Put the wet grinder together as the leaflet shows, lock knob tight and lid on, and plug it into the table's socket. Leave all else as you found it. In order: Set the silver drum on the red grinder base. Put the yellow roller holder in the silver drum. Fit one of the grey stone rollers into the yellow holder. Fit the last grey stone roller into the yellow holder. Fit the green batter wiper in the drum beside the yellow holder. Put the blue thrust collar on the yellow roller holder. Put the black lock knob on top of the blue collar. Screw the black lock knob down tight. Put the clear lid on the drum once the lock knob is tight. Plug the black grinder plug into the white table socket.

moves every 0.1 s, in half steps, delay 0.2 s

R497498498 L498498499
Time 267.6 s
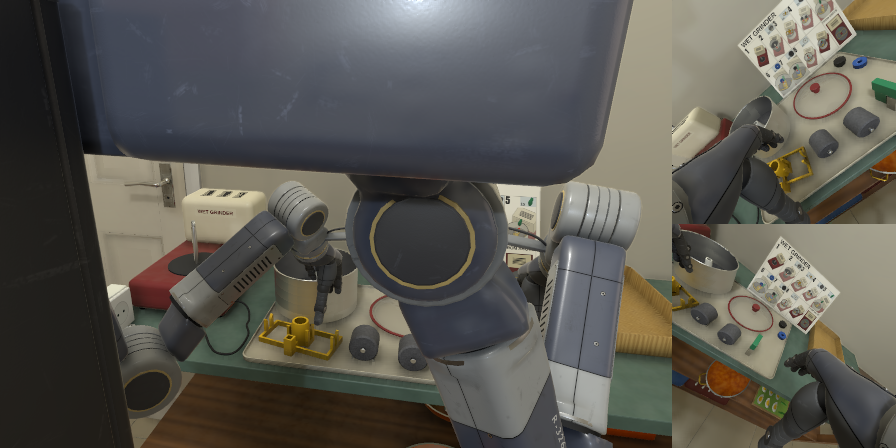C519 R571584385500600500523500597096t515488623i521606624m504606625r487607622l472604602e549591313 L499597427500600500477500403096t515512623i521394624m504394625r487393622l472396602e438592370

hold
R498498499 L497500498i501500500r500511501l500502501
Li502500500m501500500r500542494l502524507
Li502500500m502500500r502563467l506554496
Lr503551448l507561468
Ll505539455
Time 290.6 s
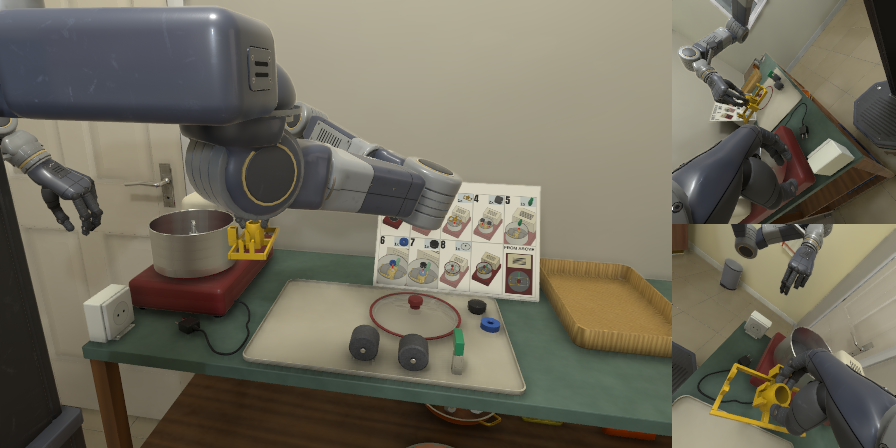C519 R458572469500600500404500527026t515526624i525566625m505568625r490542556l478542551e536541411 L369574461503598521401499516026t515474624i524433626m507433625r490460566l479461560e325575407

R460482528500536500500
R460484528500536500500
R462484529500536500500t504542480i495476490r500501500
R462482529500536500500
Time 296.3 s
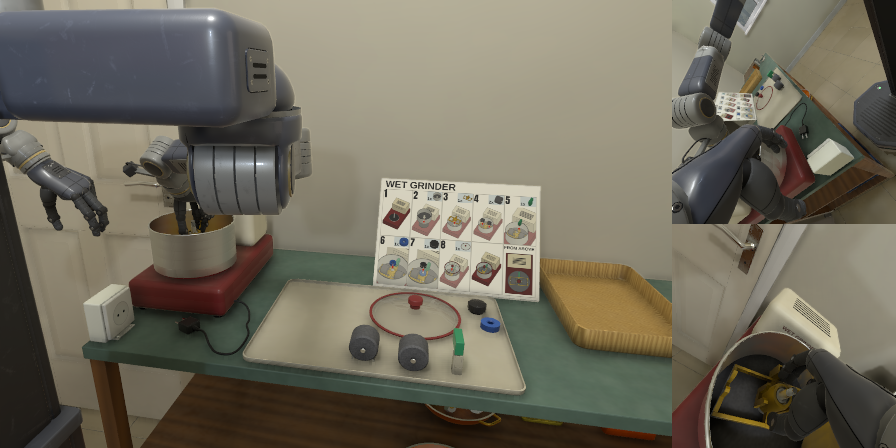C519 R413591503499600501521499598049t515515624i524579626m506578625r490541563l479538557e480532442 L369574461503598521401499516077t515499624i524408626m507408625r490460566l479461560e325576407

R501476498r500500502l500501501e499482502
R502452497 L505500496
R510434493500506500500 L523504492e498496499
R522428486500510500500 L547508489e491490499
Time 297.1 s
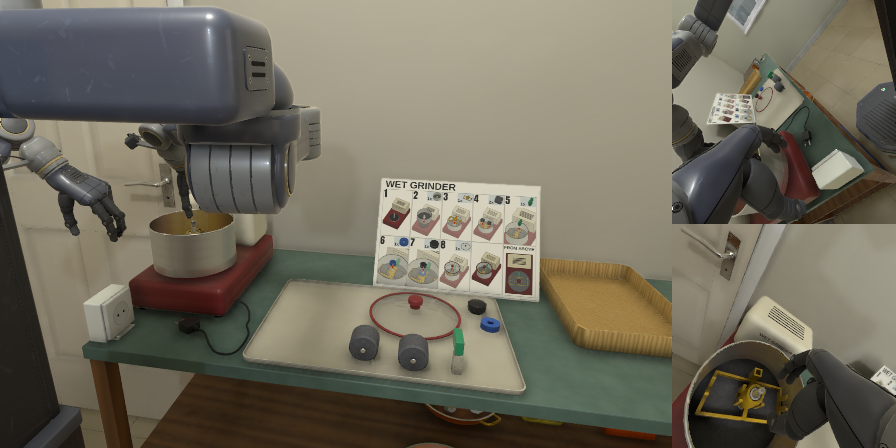C519 R423574498501600501533499594049t515515624i524579626m506578625r490541565l479539559e488522442 L384578459503598521401499516077t515499624i524408626m507408625r490460566l479461560e322573407

R599498448498526496500 L608524476498500499500e536514538
R599500448497528498500 L607524478e547516541
R600502446497528498500 L607524478e557522541
R600502446495528497500 L607524478
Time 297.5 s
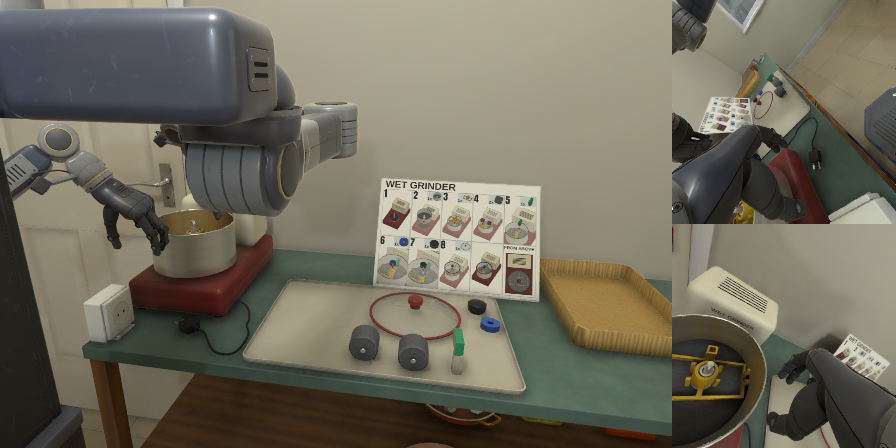C519 R445573488503600500551499586049t515515624i524579626m506578625r490541565l479539559e504520438 L407583455502598520401499516077t515499624i524408626m507408625r490460566l479461560e329575416

R599502448495528497500e564498465 L605524477
R599502448495528497500e563472459 L605526477
R599500448496528495500e563452454 L604526478
R598498449498528496500e555454451 L606524480
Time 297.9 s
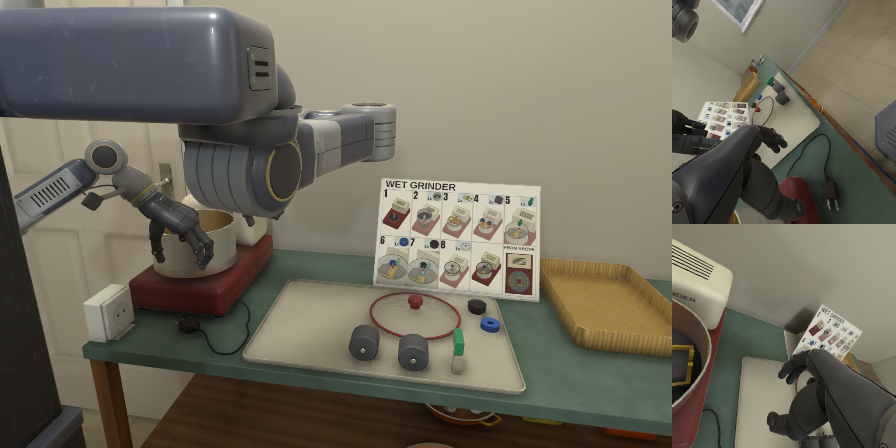C519 R464574478504600497566500575049t515515624i524579626m506578625r490541565l479539559e515520432 L428588451502598520401499516077t515499624i524408626m507408625r490460566l479461560e339577423

R598500449497526498500e552454444 L606524480
R598500449494526498500e551456438 L604524478
R596498448494528498500e550474437 L604524478
R596500448497528498500e550492433 L603524480
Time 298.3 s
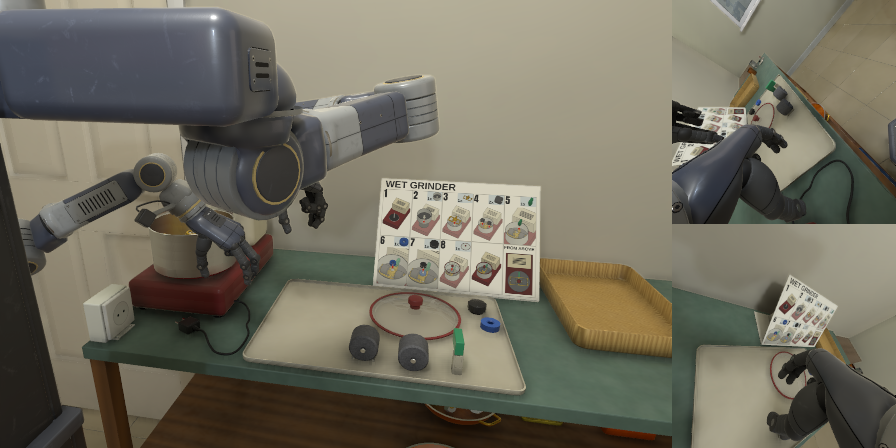C519 R486574467506600494580499560049t515515624i524579626m506578625r490541565l479539559e529510421 L451594447502598520401499516077t515499624i524408626m507408625r490460566l479461560e354576434

R596500448497526498500e548506429 L603524483
R596500448495526497500e544512428 L604524481
R595500450495528497500e544518425 L604524481
R595498450497528498500e535512424 L602524482
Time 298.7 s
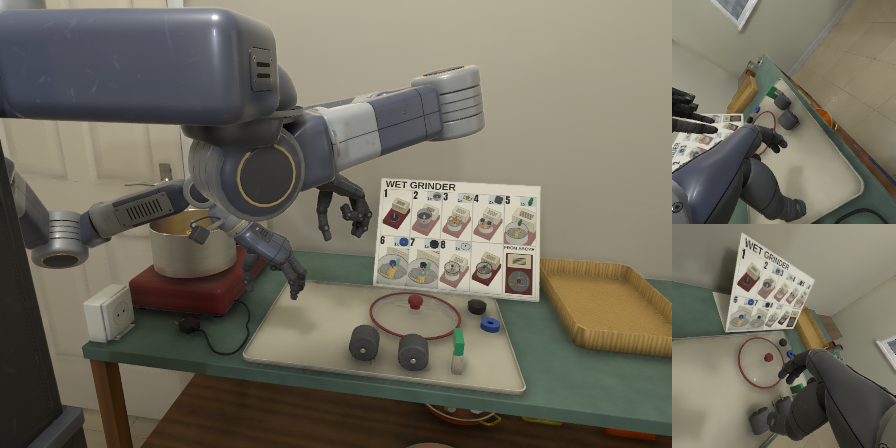C519 R508574456505599489591500542049t515515624i524579626m506578625r490541565l479539559e540507406 L474600443502598520401499516077t515499624i524408626m507408625r490460566l479461560e372574440

R595498450496526499500e526500423 L602524482
R595498450496526499500e519496425 L602524482500500497500
R595498450497528498500e513496433 L599522482
R595500450497528498500e509496435 L590520484
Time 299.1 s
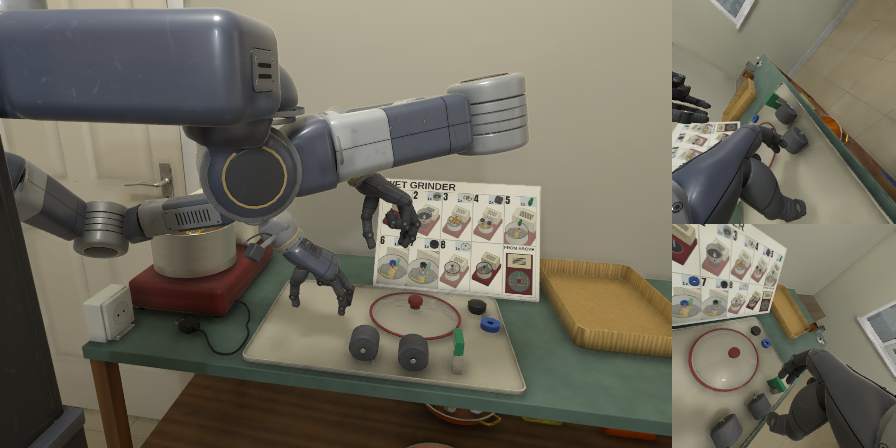C519 R533574444502599485598501520049t515515624i524579626m506578625r490541565l479539559e549509384 L500606439502598520401499517077t515499624i524408626m507408625r490460566l479461560e397567441

R595500450496526499500e505498442 L571516487
R595498450496526499500e502498445 L547508492
R589498451496526499500e501498454 L523502499
R583498453496524499500e500500466 L504500501
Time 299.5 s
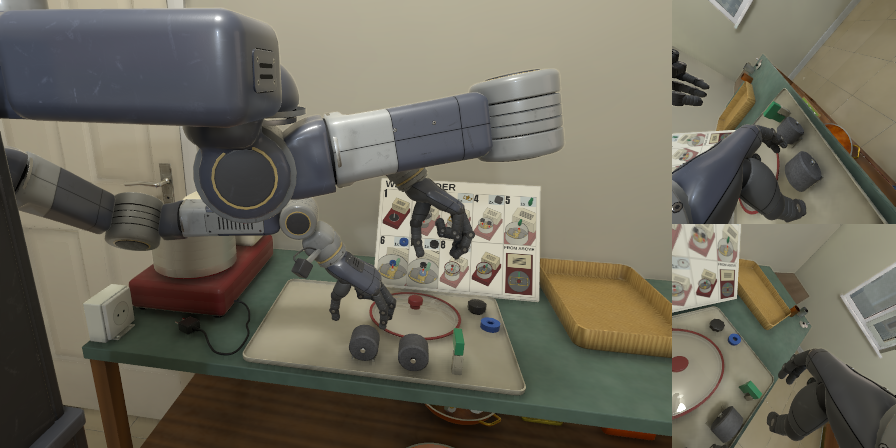C519 R552574435500598482600501501049t515515624i524579626m506578625r490541565l479539559e551508373 L516610436502598520401499517077t515499624i524408626m507408625r490460566l479461560e410563437

R564498465498518499500e500502473
R543498477498512499500e499502487
R522498486498506499500
hold
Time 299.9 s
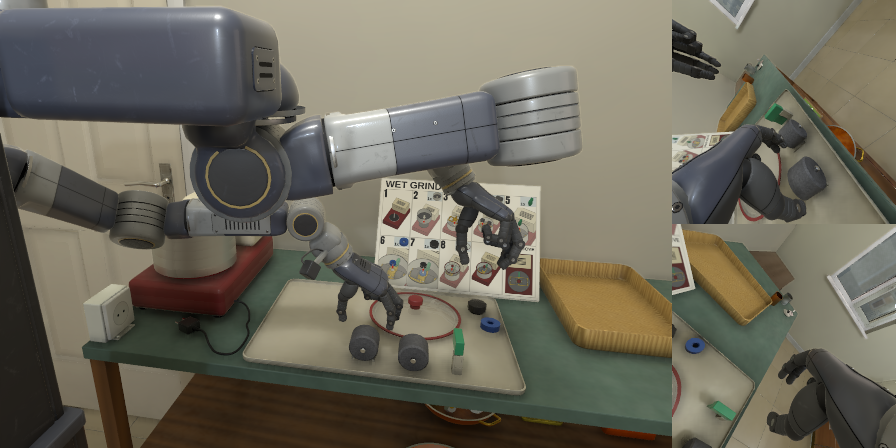C519 R569574427496598480599501485049t515515624i524579626m506578625r490541566l479539559e551508364 L518611436503598520401500517077t515499624i524408626m507408625r490460566l479461560e413562436

hold
L497498498
hold
hold
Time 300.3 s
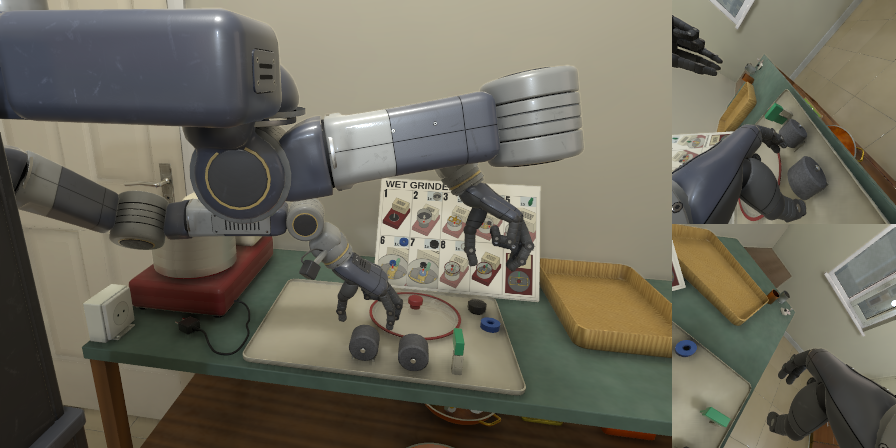C519 R571574426496598479599500484049t515515624i524579626m506578625r490541565l479539559e551508363 L518610436503598520401500516077t515499624i524408626m507408625r490460566l479461560e413562436

R496498499
R493498500 L496498499
R493498500
hold
L497500498
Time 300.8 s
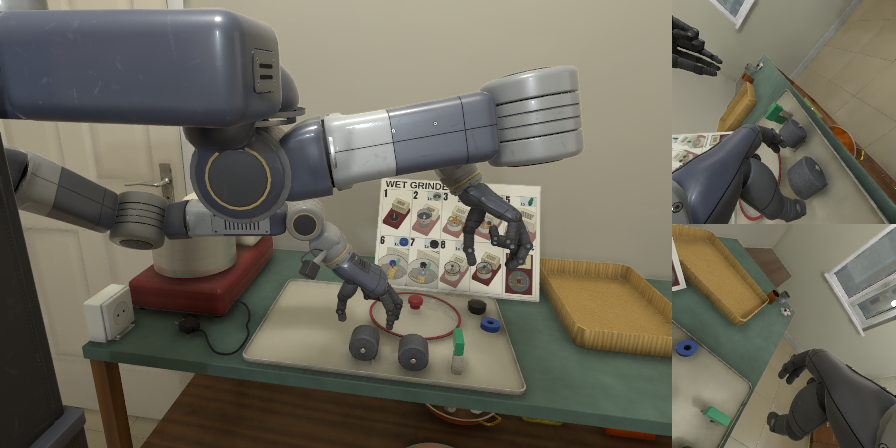C519 R571574426497598479599500484049t515515624i524579626m506578625r490541566l479539559e551508364 L518610436503598520401500516077t515499624i524408626m507408625r490460566l479461560e413562436

hold
Rt500494500i500507500m501507500 L497504498501502498500t500494500i500504500m500505500
Rt500486500i500514500m501514500 L496518499
L494532501501500498500t500494500i500504500m500505500
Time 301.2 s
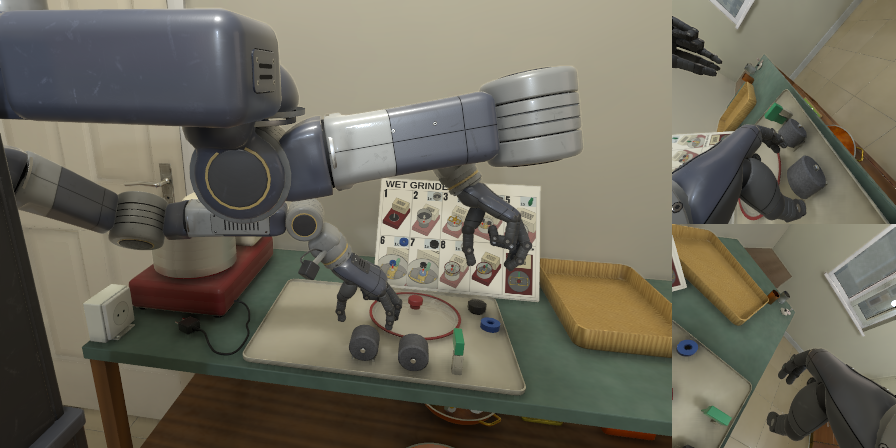C519 R570574426497598479599500484049t515515624i524579626m506579625r490541566l479539559e551508364 L517611436503598520401500517077t515499624i524408626m507408625r490460566l479461560e413562436

Rm500508500 L497540500t500494500i500504500m500505500
L498540499i500504500m500505500
L497536498t500495500i500504500m500505500
L498526499t499495500i500504500m500505500
